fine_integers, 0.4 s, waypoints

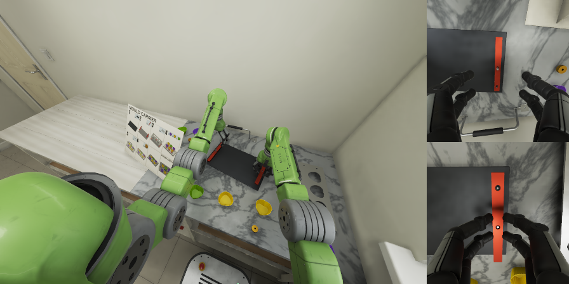R 590 -63 41, 1 0 -100, -18 -98 0, 14, tips 18 -14 146, 18 15 146, -18 14 146, -18 -15 146. L 648 219 123, 0 0 -100, 18 98 0, 81, tips 18 48 147, 18 -48 147, -18 -48 147, -18 48 147. Base. Head 21 46. Camera 111 30 687, 65 25 -72, 36 -93 0
59030,-6349,4051,-31270,2788,-148,1359,1844,-1426,14592,1842,1533,14600,-1842,1448,14594,-1842,-1537,14573,64829,21929,12284,2795,31272,29,8066,1843,4845,14703,1842,-4822,14666,-1842,-4842,14672,-1842,4806,14665,0,0,0,3656,7971

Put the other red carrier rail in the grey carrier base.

59032,-6341,3377,-31260,2796,-168,0,1842,-849,14385,1842,620,14294,-1842,585,14298,-1842,-730,14276,64803,21926,12294,2795,31269,29,8081,1843,4863,14702,1842,-4859,14665,-1842,-4879,14670,-1842,4843,14664,-20,-3,0,3656,7971
